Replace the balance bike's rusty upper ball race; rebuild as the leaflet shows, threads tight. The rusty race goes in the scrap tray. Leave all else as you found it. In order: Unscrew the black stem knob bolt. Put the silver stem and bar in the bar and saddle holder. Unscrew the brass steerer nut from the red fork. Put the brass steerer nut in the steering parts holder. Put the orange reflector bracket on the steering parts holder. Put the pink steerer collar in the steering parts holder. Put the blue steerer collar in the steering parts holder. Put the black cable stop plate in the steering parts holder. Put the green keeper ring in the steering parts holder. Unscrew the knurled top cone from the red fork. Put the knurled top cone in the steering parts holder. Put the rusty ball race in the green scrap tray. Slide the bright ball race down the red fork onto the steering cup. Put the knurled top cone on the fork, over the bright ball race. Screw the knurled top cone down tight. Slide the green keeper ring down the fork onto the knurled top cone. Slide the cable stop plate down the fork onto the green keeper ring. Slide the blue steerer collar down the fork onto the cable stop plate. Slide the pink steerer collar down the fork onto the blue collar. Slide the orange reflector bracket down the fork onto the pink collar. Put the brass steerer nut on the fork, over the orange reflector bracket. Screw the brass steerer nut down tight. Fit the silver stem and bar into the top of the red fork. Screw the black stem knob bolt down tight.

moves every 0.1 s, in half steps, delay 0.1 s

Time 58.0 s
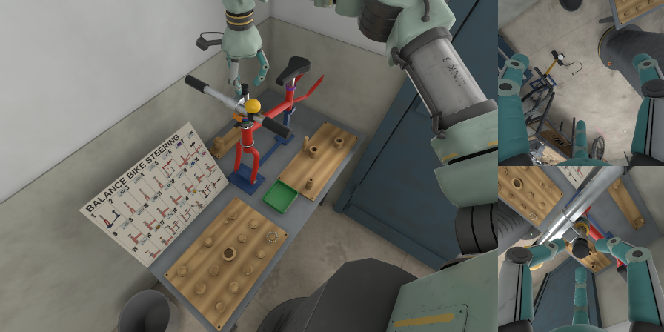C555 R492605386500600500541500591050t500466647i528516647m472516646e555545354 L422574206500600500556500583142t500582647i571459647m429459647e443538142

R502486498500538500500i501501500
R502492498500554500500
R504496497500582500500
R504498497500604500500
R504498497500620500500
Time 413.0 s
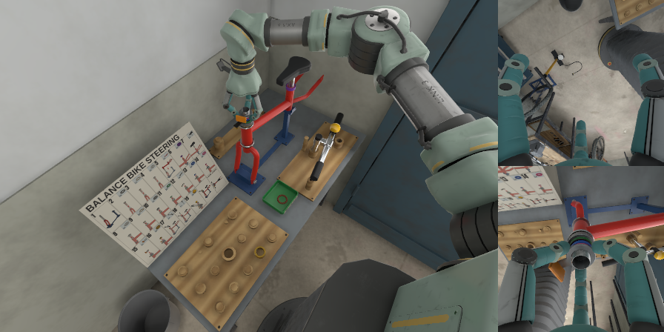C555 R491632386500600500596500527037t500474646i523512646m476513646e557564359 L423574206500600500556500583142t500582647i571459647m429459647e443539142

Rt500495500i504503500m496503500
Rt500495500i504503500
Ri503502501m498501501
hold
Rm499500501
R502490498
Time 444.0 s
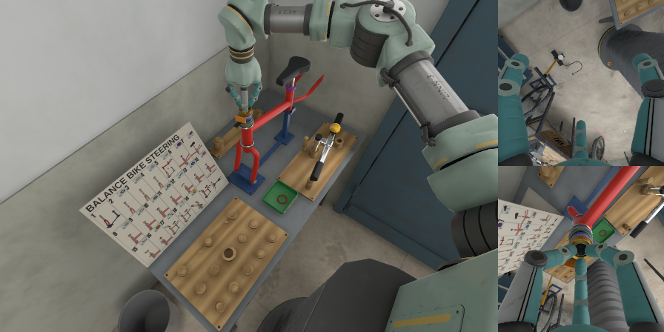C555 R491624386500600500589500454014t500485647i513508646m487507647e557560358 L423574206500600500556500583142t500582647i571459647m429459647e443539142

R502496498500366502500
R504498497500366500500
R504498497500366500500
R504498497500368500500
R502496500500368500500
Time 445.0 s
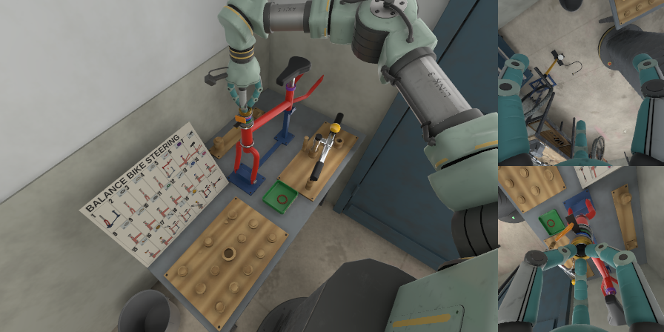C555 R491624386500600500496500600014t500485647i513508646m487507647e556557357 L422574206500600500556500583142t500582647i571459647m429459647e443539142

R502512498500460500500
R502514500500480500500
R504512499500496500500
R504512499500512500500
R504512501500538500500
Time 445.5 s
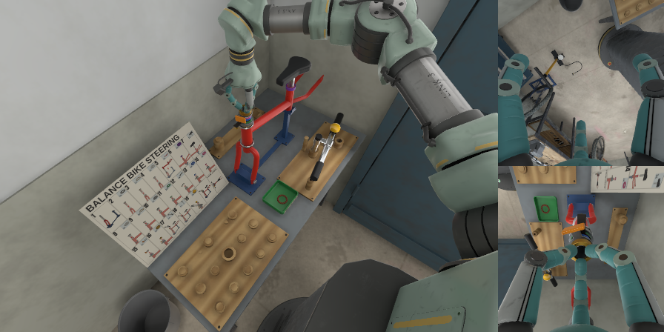C555 R491626386500600500463500593013t500485646i513508646m487507647e556558357 L423574205500600500556500583142t500582647i571459647m429459647e443539142

R504510501500568500500
R504510501500600498500i501500501
R504510501500622498500t500498501m499501500
R504510501500634498500
R506510501500638500500m498501500
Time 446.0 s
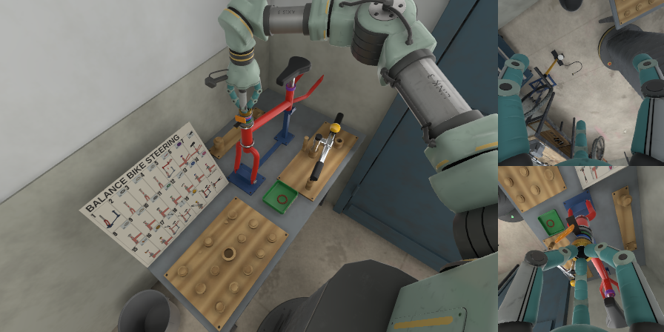C555 R491626386500600500513500599012t500486646i513506646m488507647e556558358 L422574205500600500556500583142t500582647i571459647m429459647e443539143

R506510501500640500500t500497502i501502502m498500500
R506510499500640500500i501503502
R506510499500640498500t500496502i501504502
R506510499500640498500
R506510501498640498500i501504501m498500501
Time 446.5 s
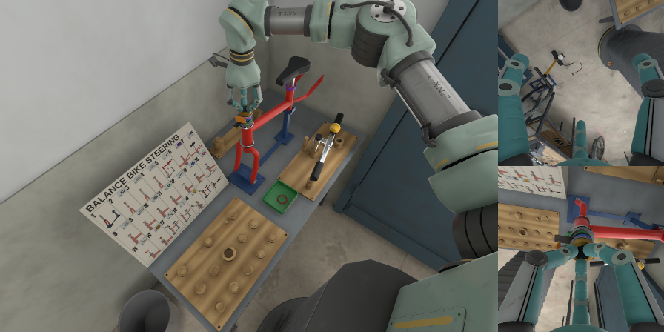C555 R491626386499600500586501550012t500487646i513505646m487508646e557560358 L423574205500600500556500583142t500582647i571459647m429459647e443539142

R506510501500640498500t500495502m497500501e492508499
R506510501500640498500
R506510501500640498500
R506510501498640498500
R506510501498640498500
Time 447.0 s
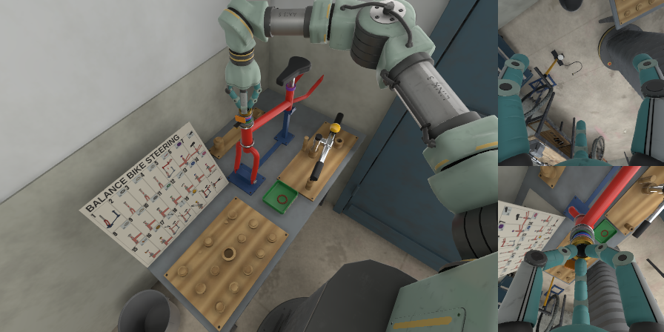C555 R491626386499600500583501444014t500485646i513508647m487507646e557561358 L422574205500600500556500583142t500582647i571459647m429459647e443539142

R506510499498642498500m498501502
R508512499498642498500t500496503
R508512499498640498500i502502501
R508512499498640498500i502502500
R508512497498640498500m498502501
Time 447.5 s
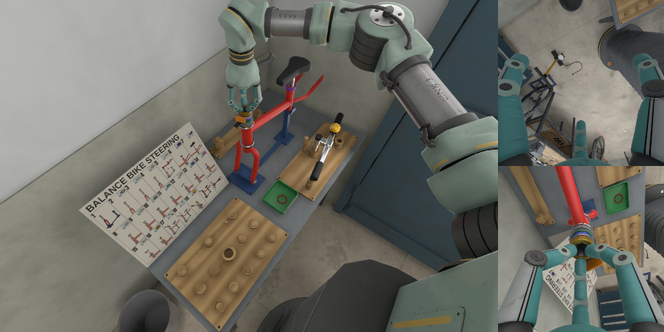C555 R491626386499600501505501400014t500485647i513508647m487507647e557563359 L422574205500600500556500583142t500582647i571459647m429459647e443539142

R508514497498640498500t500497501
R508514497496640499500i500499500m499502500
R508514497496640501500i499498500m500502500
R508514497496640501500
R506512497498640500500i499498500m501501500
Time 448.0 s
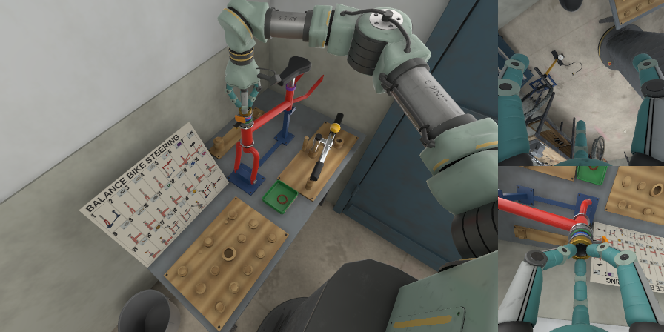C555 R491626386500600501412500452017t500484647i514509647m485508647e557565359 L423574206500600500556500583142t500582647i571459647m429459647e443539142

R506512497498640498500t500497501
R504512497498636498500
R504512497498606500500m501500500
R504512497498572500500m501499500
R506512497498536500500
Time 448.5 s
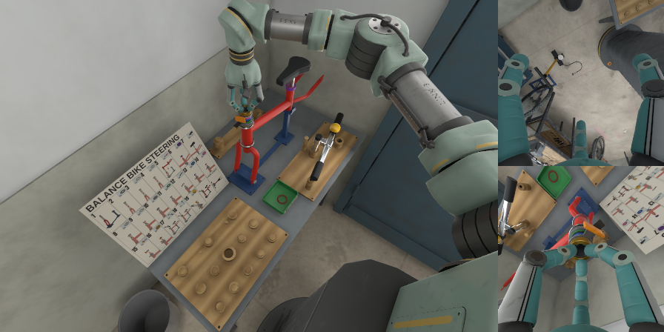C555 R491626386500600500411500546015t500484647i513507646m486509647e557567359 L423574205500600500556500583142t500582647i571459647m429459647e443539142

hold
Rm500499501
Rt500497502i500501500m500499501
Rm499499501
Rt500495502i502502500m497500501
R502506498i502501500
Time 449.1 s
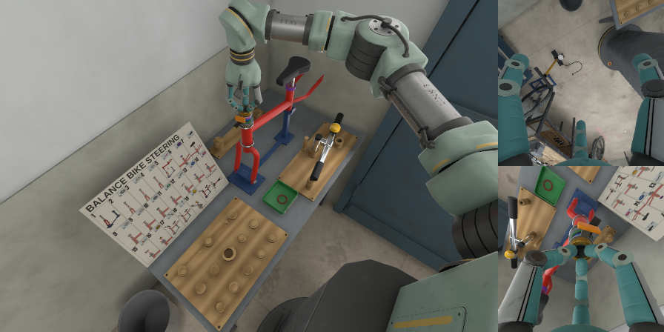C555 R491626386500600500419500559013t500485646i513507646m488508647e557568359 L423574205500600500556500583142t500582647i571459647m429459647e443539142

R502500498500496500500t500494502m496500501
R504494497500486500500t500494502m496500501
R504490497500474500500t500498501i500499500m499499500
R506490497500448500500i499499500m501500500
R504492497500422500500t500507497i495497498m507497497
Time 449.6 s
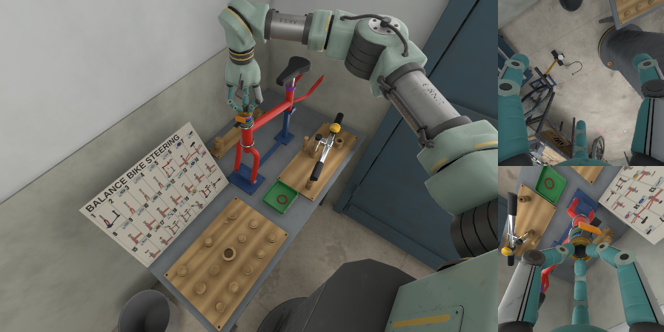C555 R491625386500600500415500553019t500481648i514508646m485507647e557567359 L422574206500600500556500583142t500582647i571459647m429459647e443539142

R504494497500396500500t500512495i489494494m513494493
R502496498500382500500t500502499i500500501m500501500
R502498498500372500500t500498501i503502502
R502498498500368500500
R502498498500368500500
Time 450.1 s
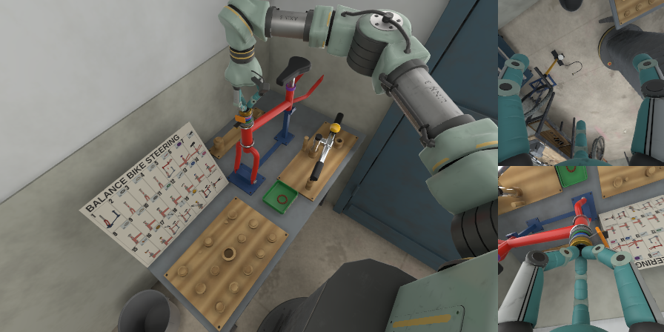C555 R492625386500600500402500482008t500487645i510506646m490506645e557565359 L423574206500600500556500583142t500582647i571459647m429459647e443539142

R502496498500368500500
R502498498500368500500
R502496498500366502500
R504498497500366502500
R504498497500366500500
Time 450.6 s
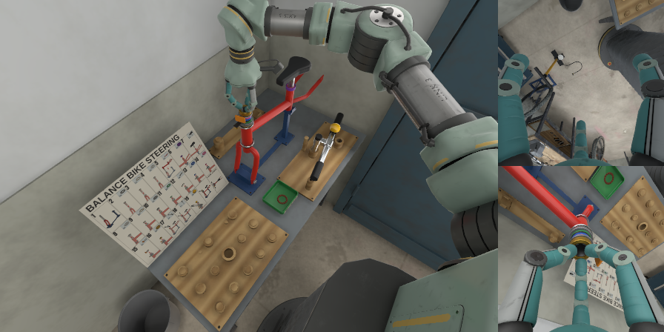C555 R491625386500600500461500408014t500485646i513507647m487508646e557563359 L423574206500600500556500583142t500582647i571459647m429459647e443539142

R504498499500368500500
R502496498500368500500
R502496498500368500500
R502498498500366500500
R502498498500366500500
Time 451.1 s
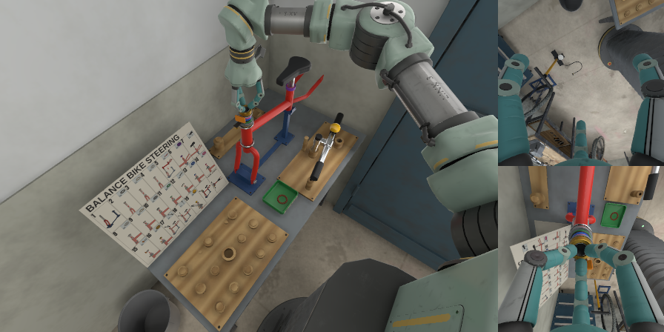C555 R491625386500600500556500417014t500485646i513507647m487508646e557561358 L423574206500600500556500583142t500582647i571459647m429459647e443539142

R502498498500368502500
R502496498500368502500
R504498497500368502500
R504496497500366500500
R504498497500366500500
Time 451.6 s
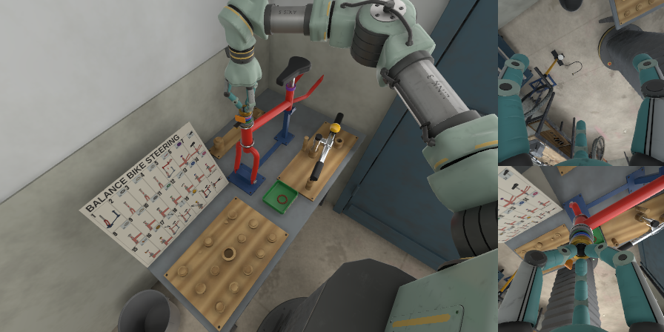C555 R491625386500600500600500501014t500485646i513507647m487508646e557559358 L423574206500600500556500583142t500582647i571459647m429459647e443539142

R502498500500366500500
R502498498500368500500
R502498498500368500500
R502496498500368502500
R504496497500366502500
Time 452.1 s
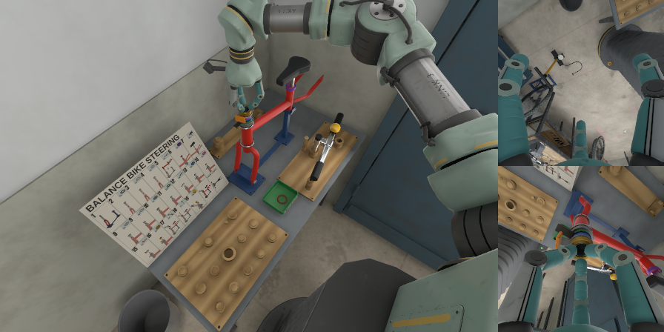C555 R491625386500600500553500585014t500485646i513507647m487508646e556558358 L422574206500600500556500583142t500582647i571459647m429459647e443539142

R504498499500372500500
R504502499500398500500
R502506498500430500500
R502510498500460500500
R504514497500480500500
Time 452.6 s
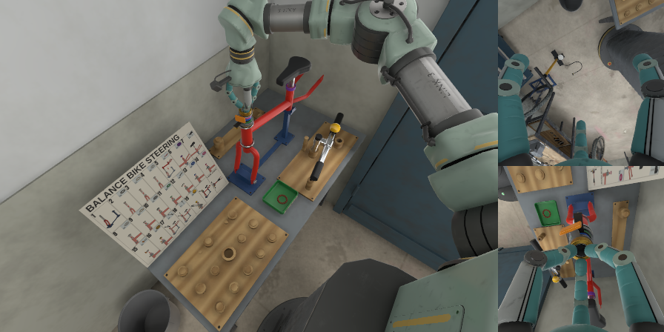C555 R491625386500600500472500596014t500485646i513507647m487508646e556557357 L423574206500600500556500583142t500582647i571459647m429459647e443539142

R504512497500496500500
R504512499500512500500
R504510499500538500500t500499501
R502510502500568500500i502500501
R502510502500600498500i502500501
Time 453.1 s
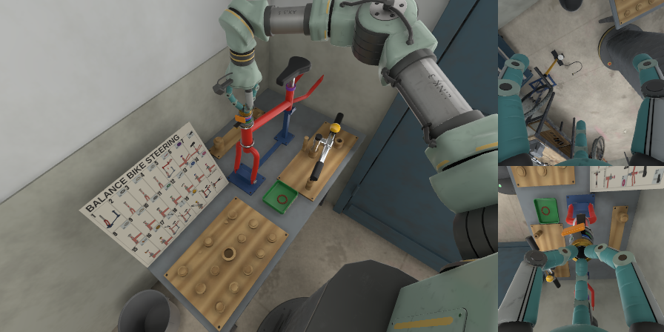C555 R491626386500600500471500596012t500486645i512507646m488508646e556558358 L423574205500600500556500583142t500582647i571459647m429459647e443539142

R502510502500622498500t500497502m498499501
R504510501500634498500i503500501
R504510501500638500500i503501501
R504510501500640500500t500496502e496508501
R504510499500640498500m497500501
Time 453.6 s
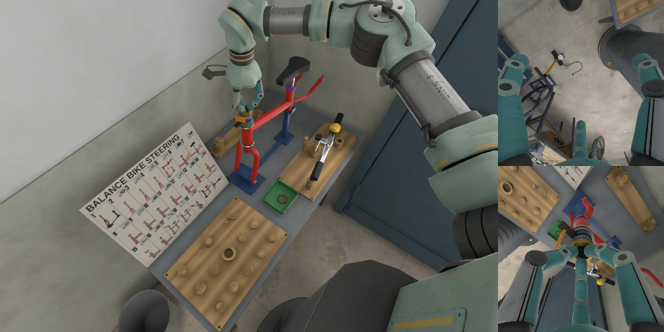C555 R491626386500600499552501586012t500487646i512507646m488507646e556559358 L422574205500600500556500583142t500582647i571459647m429459647e443539143

R504510499500640498500t500495503i503501502
R504510499500640498500
R506510499500640498500m496500502
R506510501500640498500t500494503i502502501
R506512501500640498500m496501502
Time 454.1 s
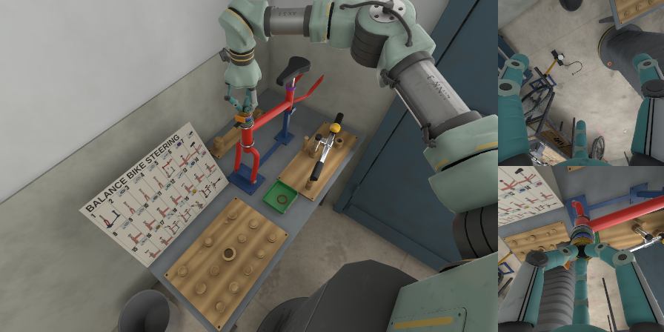C555 R491626386499600500600501500012t500486646i514507647m488507646e556560358 L423574205500600500556500583142t500582647i571459647m429459647e443539142

R506512501500640498500
R506512501500640498500
R506512499498640498500t500494502m496502501
R508512499498640498500
R508512499498640498500i501502500m496502501
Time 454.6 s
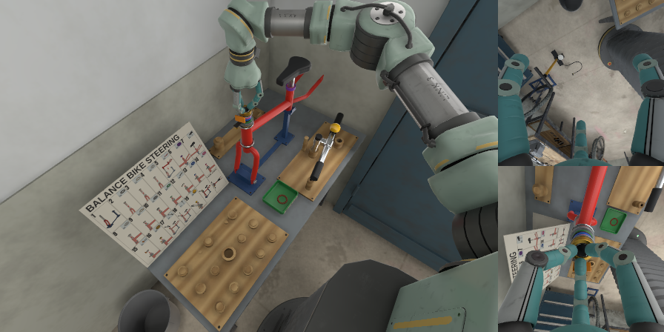C555 R491626386499600501553501415014t500485647i514507647m487506646e557562358 L422574205500600500556500583142t500582647i571459647m429459647e443539142

R508512501498640498500i500502500m497502501
R508512501498640498500
R508512499496640499500t500497502
R508512499496640499500
R508512499496640499500m500502501
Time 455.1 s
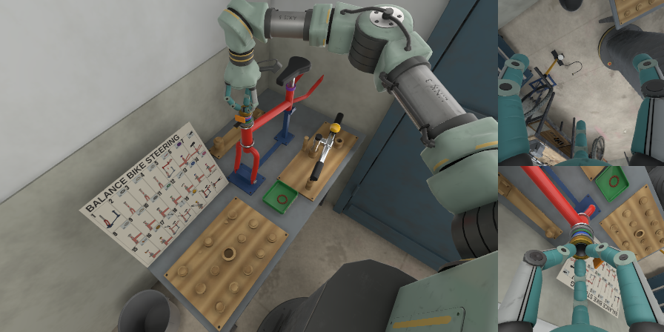C555 R491626386499600501455501411017t500483647i513508647m485507647e557564359 L422574205500600500556500583142t500582647i571459647m429459647e443539142

R508514497498642498500i500499500
R506514497498640500500t500497501m502501501
R505514495498640500500
R506514497498640500500t500498501m502501500
R505514495496634501500e492516501
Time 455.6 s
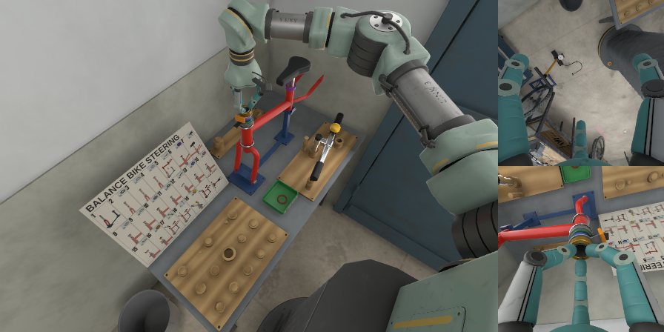C555 R491626387500600501400500492016t500484647i514508647m486508647e557566359 L423574205500600500556500583142t500582647i571459647m429459647e443539142

R506514497496606499500m501500500
R503512496498572500500
hold
R503512496498516500500
Ri500499500
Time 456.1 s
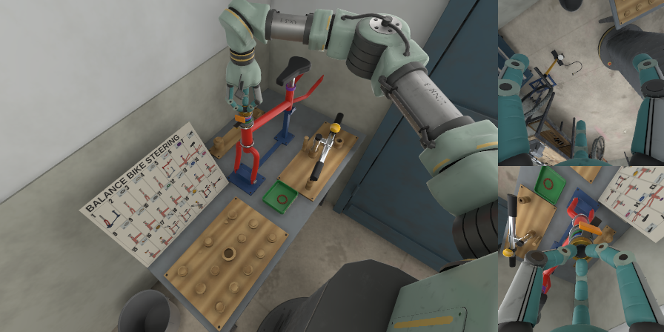C555 R491626386500600501419500558014t500485647i513508647m487508647e557567359 L423574205500600500556500583142t500582647i571459647m429459647e443539143

hold
Rm500499500
Rt500495501i501501500m498500500
R502506498500500500500t500494501
R502500498500496500500i502501500m497500501
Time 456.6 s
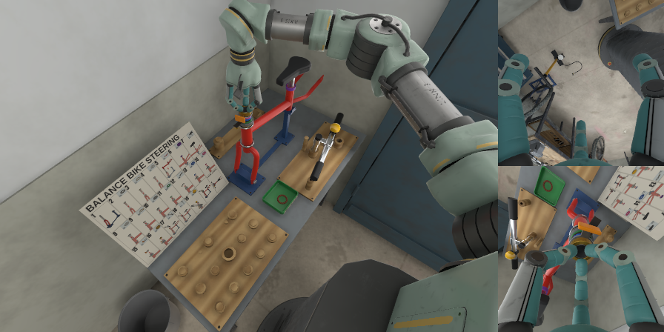C555 R492626386500600500420500560014t500485646i513507646m488508646e557567359 L423574205500600500556500583142t500582647i571459647m429459647e443539142

R502494498500486500500t500494502
R504490497500474500500t500497502i501501501m498501501
R504490497500448500500t500508497i490494495m510495495
R504492497500422500500t500519490i479488487m521489486
R504494497500396500500t500524487i473485481m527485481
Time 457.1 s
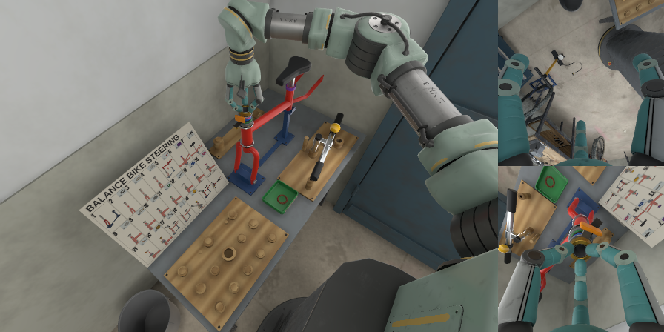C555 R491625386500600500412500547017t500482647i513507646m486507646e557566359 L422574206500600500556500583142t500582647i571459647m429459647e443539142

R502496498500380500500t500496503i506504504m494504504
R502496498500372500500t500493504
R502498498500368500500
R502498498500368500500
R502498498500366500500
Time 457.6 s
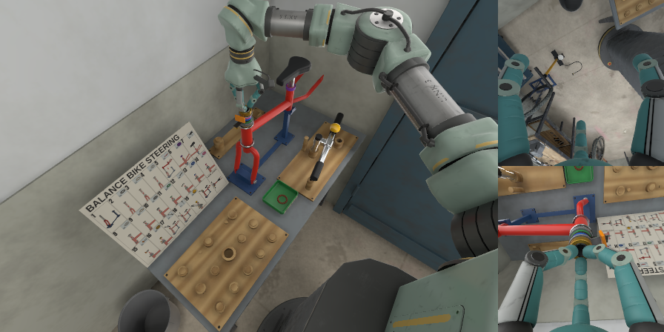C555 R491625386500600500407500464011t500486646i511506646m489507646e557564359 L423574206500600500556500583142t500582647i571459647m429459647e443539142

R504498497500366500500
R504496497500366502500
R504498497500366502500
R502498498500366500500
R502498500500366500500
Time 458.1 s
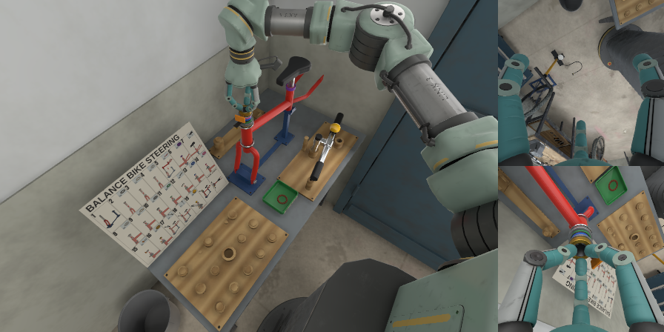C555 R491625386500600500480500402014t500485646i513507647m487508647e557562359 L423574206500600500556500583142t500582647i571459647m429459647e443539142

R502496498500368500500
R502496500500368500500
R504498497500366500500
R504498497500366502500
R504498497500366502500
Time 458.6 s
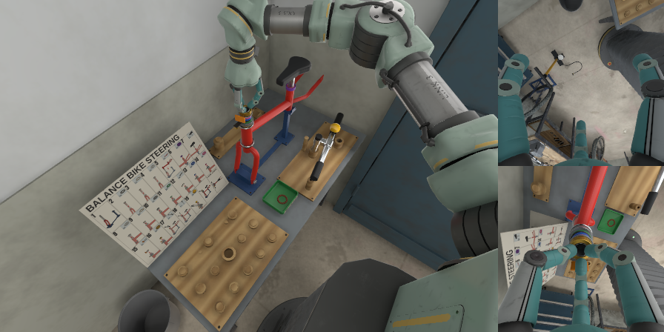C555 R491625386501600500571499430014t500485646i513507647m487508647e556560358 L422574206500600500556500583142t500582647i571459647m429459647e443539142

R502496498500366502500
R502496498500366500500
R502498498500366500500
R502498498500368500500
R502498498500368500500
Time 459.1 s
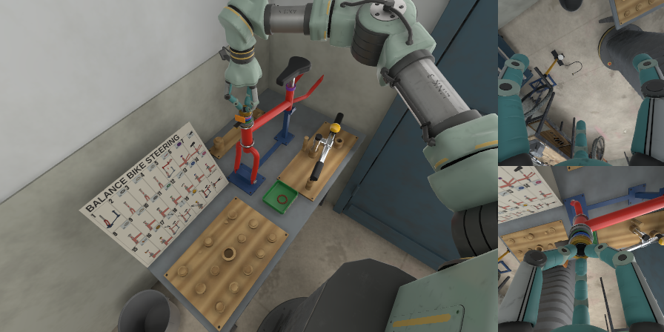C555 R491625386500600500597500522014t500485646i513507647m487508647e556559358 L423574206500600500556500583142t500582647i571459647m429459647e443539142

R502496500500366502500
R504496497500366502500
R504498497500366502500
R504498497500366500500
R502498500500372500500
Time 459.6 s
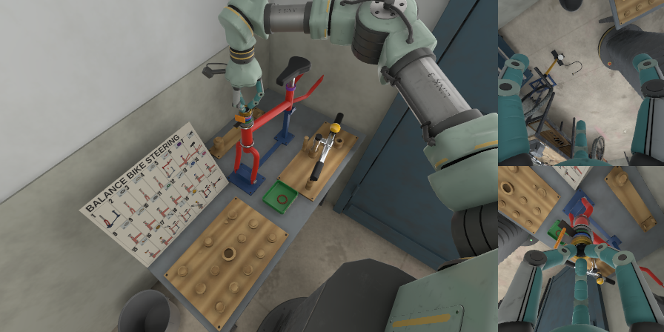C555 R491625386500600500534500594014t500485646i513507647m487508647e556558358 L423574206500600500556500583142t500582647i571459647m429459647e443539142

R502500498500398500500
R502506498500430500500
R504512497500460500500
R504516497500480500500
R504512497500496500500
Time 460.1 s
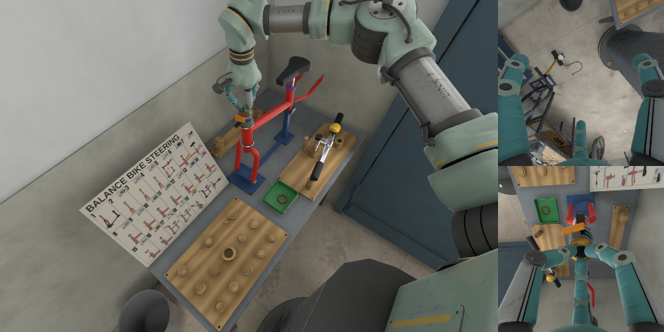C555 R491626386500600500466500594013t500485646i512507646m487508647e556558357 L422574206500600500556500583142t500582647i571459647m429459647e443539142

R504512499500512500500
R504512499500538498500i502500501m499500500
R504510501500568498500t500499501
R502510500500598500500
R502510500500618500500t500498502i502501501m498499501
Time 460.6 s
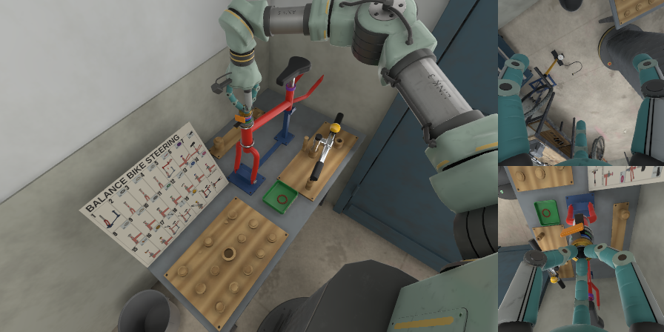C555 R491626386500600500479500598012t500486645i512507646m488508646e556558357 L423574205500600500556500583142t500582647i571459647m429459647e443539142

R502510500500630500500i503502501m498499501
R504510501500634498500t500497502
R504510501500636498500m497498501
R504510501500638498500t500496502
R504510499500638500500
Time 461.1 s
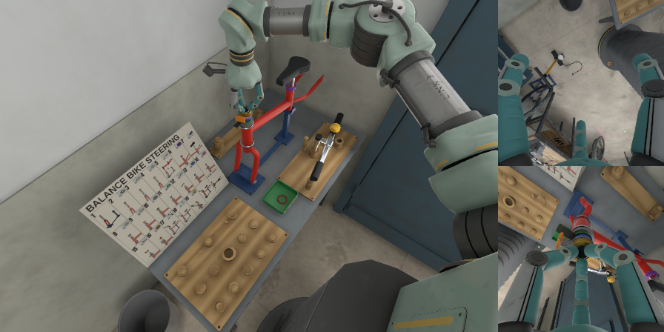C555 R491626386500600499565500576012t500487646i513507646m488508646e556559358 L422574205500600500556500583142t500582647i571459647m429459647e443539143

R506510499500638500500t500495503i502502502e498506500
R506510499500636498500m496498501
R506510499500636498500t500495503
R504512499500636498500t500495502
R504512499500636498500t500495502i501502501
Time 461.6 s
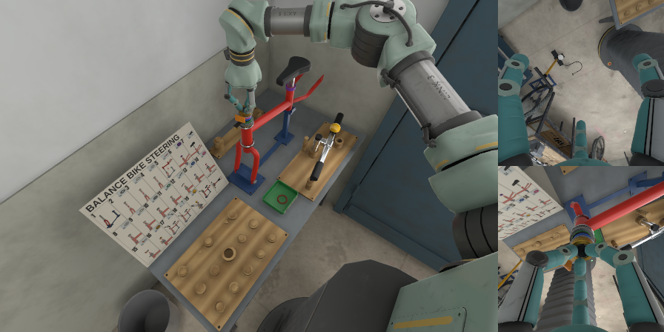C555 R491626386499600500599501486014t500486647i514507647m486506646e556560358 L423574205500600500556500583142t500582647i571459647m429459647e443539142

R506512499498636498500m498501501
R506512501498636498500t500495502
R506512501498638498500m498502502
R506512499498638498500i500503500m499503501
R508512499498638498500
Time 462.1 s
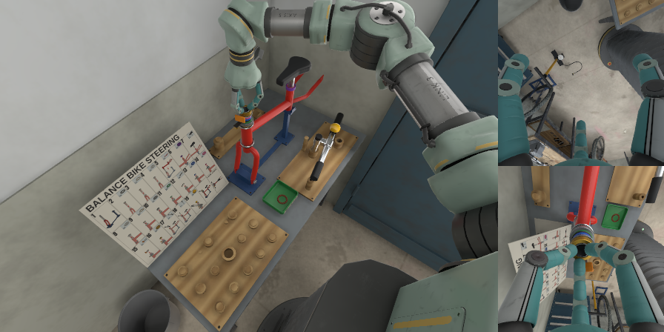C555 R491626386499600500551501414015t500485647i514507647m486506647e557561358 L422574205500600500556500583142t500582647i571459647m429459647e443539142

R508512499498636498500i499504500
R508514499498636498500t500496501m499503501
R508514499498636498500
R508514497498636498500i500501501
R508512497498638498500t500497501i501500501m500503501
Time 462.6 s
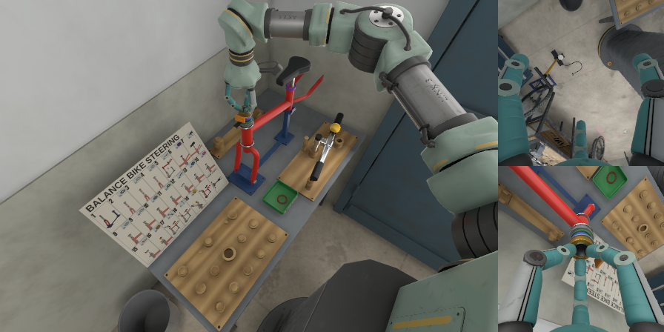C555 R491626386499600501447500415016t500484647i513509647m486507647e557563359 L422574205500600500556500583142t500582647i571459647m429459647e443539142

R508512497498638498500
R508512497498632500500t500498502
R506512497498604500500t500499502
R506512497498570500500t500499501
R504514497498536498500i502500500m500499500
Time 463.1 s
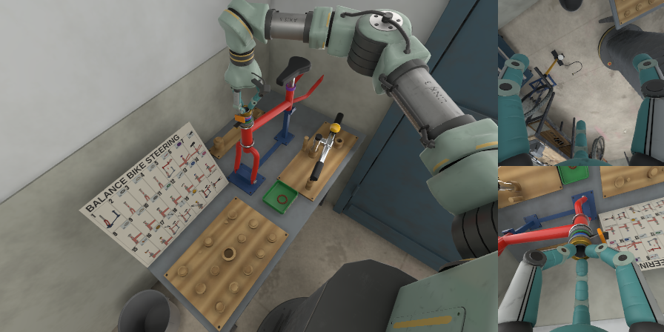C555 R491626386500600501401500487016t500484647i512508647m487509647e557565359 L423574205500600500556500583142t500582647i571459647m429459647e443539142

R504514497
Rm500498500
R504512497498502500500i502499500
Ri501499501m499498500
Rt500497501i503500501m497499500
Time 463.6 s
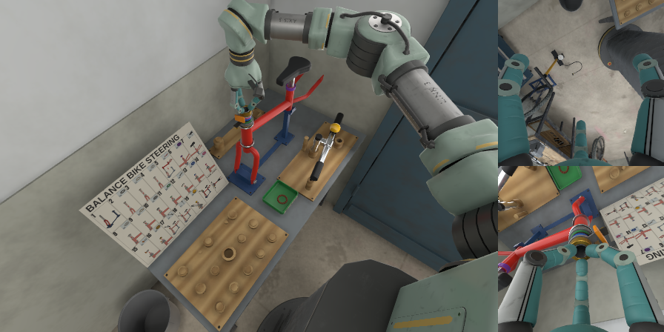C555 R491626386500600501400500509015t500484647i513508646m487509647e557566359 L423574205500600500556500583142t500582647i571459647m429459647e443539143

R504506497498500500500t500496501
R504500497498496500500
R504490497500486500500i503501501
R504480497500474500500t500492501i507504501m495503501
R506480497500448500500t500483500i513508500m489507500
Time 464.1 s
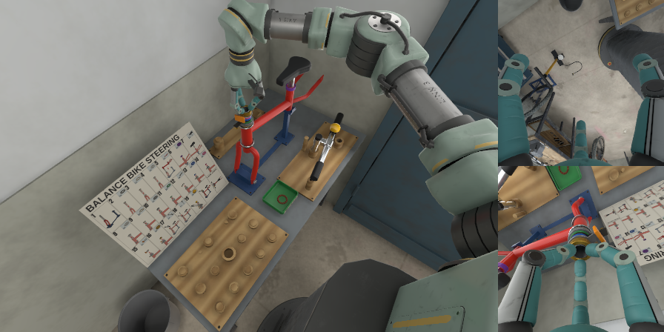C555 R491626386500600500400500506018t500482647i515508647m485508646e557566359 L422574206500600500556500583142t500582647i571459647m429459647e443539142

R504484497500426500500t500488499i511507499m489507500
R504494497500410500500t500493499i507505499
R502496498500404500500
R502498498500404502500t500501500m499501500
R502498498500404502500
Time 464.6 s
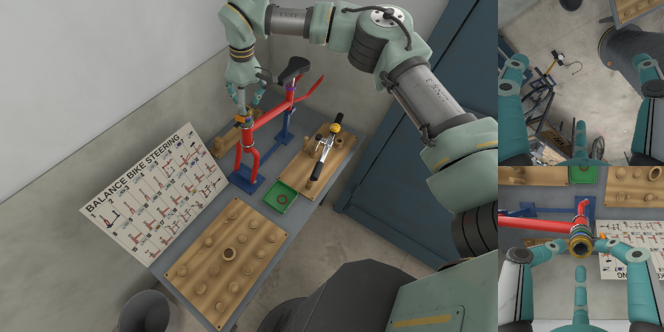C555 R492624386500600500411500455045t500469646i526515646m474515647e557563359 L423574206500600500556500583142t500582647i571459647m429459647e443539142

R502498498500404500500
R504496499500406500500
R504498497500422500500
R504498497500442500500
R502498498500464500500
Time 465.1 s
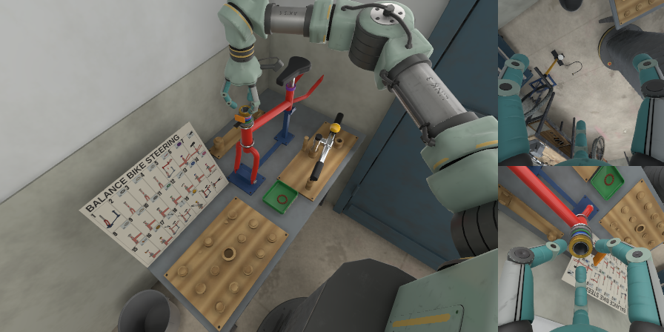C555 R491624386500600499460499408045t500469647i526515646m474515647e557562359 L423574206500600500556500583142t500582647i571459647m429459647e443539142

R502496500500480500500
hold
hold
hold
R502504498
R502510498
